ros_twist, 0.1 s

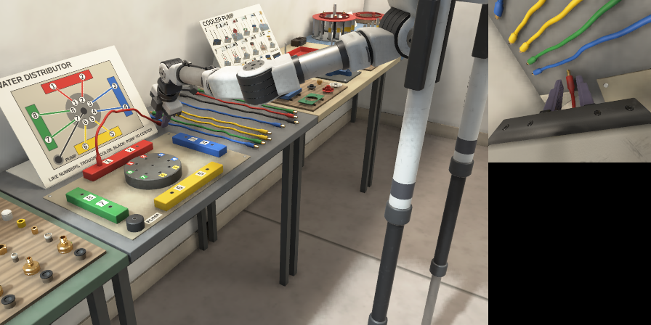R 924 244 33, 50 -8 -86, -86 4 -51, 26. Base. Camera -303 1047 641, 64 -61 -47, -70 -72 -2

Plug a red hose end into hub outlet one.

twist: {linear: {x: 0.006, y: -0.008, z: -0.010}, angular: {x: 0.00, y: 0.00, z: 0.00}}
gripper: {position: 0.026}
cmd_vel: {linear: {x: 0.000, y: 0.000}, angular: {z: 0.00}}
